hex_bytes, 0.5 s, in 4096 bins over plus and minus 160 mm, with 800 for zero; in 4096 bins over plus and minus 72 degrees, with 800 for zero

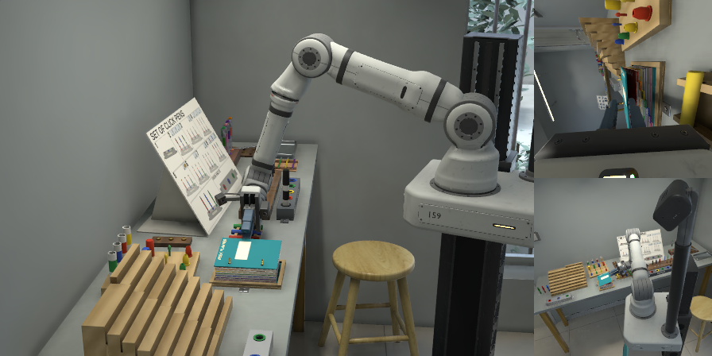R -53 673 1584, -11 27 -96, 2 96 27, 20. Base. Camera 1531, 0 32 95, 100 0 0

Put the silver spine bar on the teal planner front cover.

7C46096C766573683AD24800800800
